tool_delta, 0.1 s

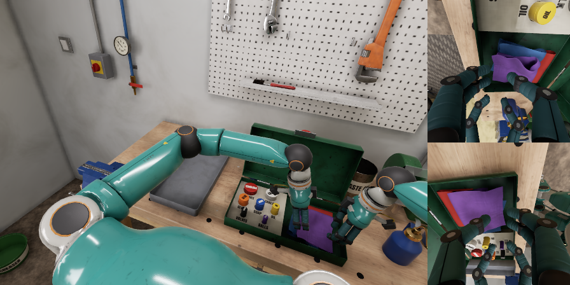R 386 560 409, -18 97 15, -41 7 -91, 26, tips 0 -22 146, 12 21 146, -12 21 147. L 302 559 446, 30 95 -5, 36 -7 93, 26, tips 0 22 145, 12 -21 147, -12 -21 146. Base. Camera 665, 3 55 83, 100 -5 0

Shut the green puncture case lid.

R497498486501501500499t500500500i500501500m500500500 L503503485498502501500t500500500i500499500m500499500 B500500500
